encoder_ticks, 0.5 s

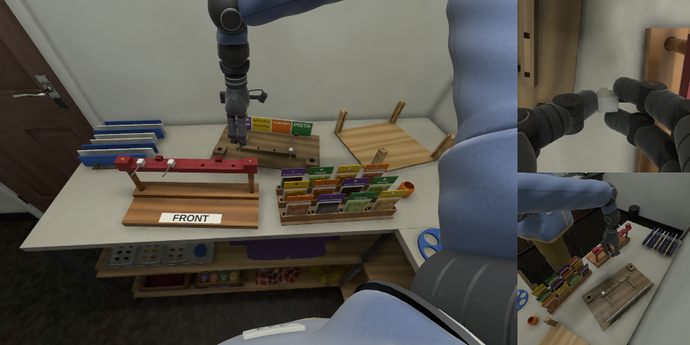R joints 122 34 -118 115 -71 20 12, 695 -154 192, 0 0 -100, -91 41 0, 8, tips 0 -15 176, 15 18 178, -15 12 176. Torso joints 640. Base. Camera 132 -31 634, 64 -21 -74, -32 -95 0
3433,2430,709,3351,1238,2271,2185,8,0,-15,176,15,18,178,-15,12,176,640,0,0,2048

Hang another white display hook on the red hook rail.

3455,2349,777,3379,1236,2324,2278,0,0,-5,172,15,5,173,-15,9,175,639,0,0,2048
